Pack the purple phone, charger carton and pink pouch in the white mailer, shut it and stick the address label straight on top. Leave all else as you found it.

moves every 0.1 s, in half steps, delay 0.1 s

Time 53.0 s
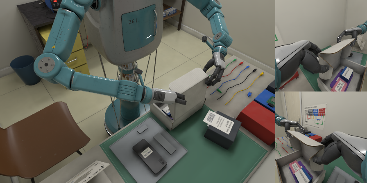C548 R537646369552572545583470453045t515517625i521577625m504577625e422609373 L575646398442572463478530593044t515483624i521423625m504424625e604610509

R483524522497498495500 L483526522495500499500
R484532523496500493500 L483532522495500499500i500501500
R484536523496500493500 L483534522494502497500t501500501
R484538521497498495500i500499500 L484536521494502497500
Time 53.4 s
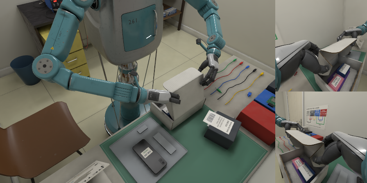C548 R533651374555571543582465454045t516517625i521577625m504577625e418612377 L572652403443572460479534591045t516483624i521423626m504424625e602613514

R486538520497498495500 L484540521492502498500t500497501i500502500m500501500
R487540517496498493500i500498501 L487542517492502498500t500493499i500505499m500502499
R489542513493498492500t500501500 L489542513492502498500
R490542511493498492500 L493542511492502498500t500495500m500502500
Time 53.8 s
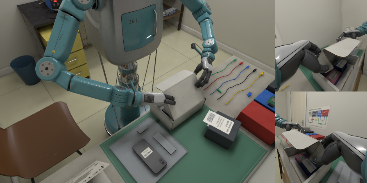C548 R530660378558570542581460457046t516516625i521577626m504577625e416619384 L569659407444570456481540590042t515481624i522424625m504424625e596620518

R486534504494498490500 L499538514489502497500t500499500i499502500
R482526497493496488500m500499500 L506528518486504496500t500501500i499500500
R488514495495498491500t500502499i499499499m500498499 L507516512491502496500m500502500
R496506498i500500499 L503508505t501501500i500499500
